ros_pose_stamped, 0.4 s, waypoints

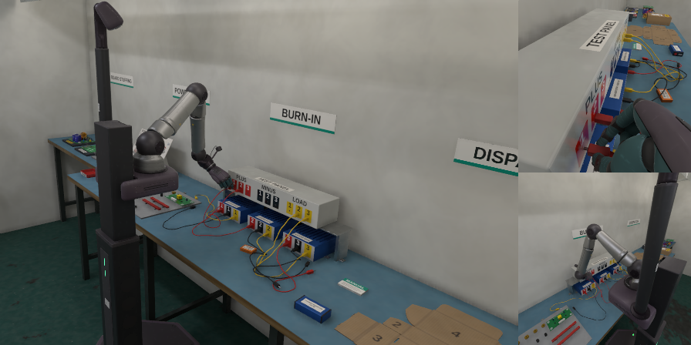R 547 69 175, 54 -2 -84, -4 -100 0, 0, tips 15 36 124, 17 58 126, 7 45 63, -10 43 56, -22 42 51. Base. Camera -727 -1516 887, 65 70 -29, 74 -67 5
pose: {position: {x: 0.5467, y: 0.0689, z: 0.1751}, orientation: {x: 0.959, y: -0.020, z: 0.283, w: 0.007}}
gripper: {position: 0.0002}
thumb: {thumb_x: 0.0151, thumb_y: 0.0360, thumb_z: 0.1238}
index: {index_x: 0.0171, index_y: 0.0576, index_z: 0.1256}
middle: {middle_x: 0.0066, middle_y: 0.0449, middle_z: 0.0631}
ring: {ring_x: -0.0099, ring_y: 0.0426, ring_z: 0.0561}
little: {little_x: -0.0220, little_y: 0.0422, little_z: 0.0508}
base: {forward: 0.0000, left: 0.0000, turn_left: 0.000}

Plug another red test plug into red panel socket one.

pose: {position: {x: 0.5539, y: 0.0706, z: 0.1759}, orientation: {x: 0.959, y: -0.033, z: 0.283, w: 0.010}}
gripper: {position: 0.0000}
thumb: {thumb_x: 0.0211, thumb_y: 0.0680, thumb_z: 0.1080}
index: {index_x: 0.0224, index_y: 0.0251, index_z: 0.1081}
ring: {ring_x: -0.0101, ring_y: 0.0424, ring_z: 0.0560}
little: {little_x: -0.0214, little_y: 0.0418, little_z: 0.0511}
base: {forward: 0.0001, left: 0.0001, turn_left: 0.000}
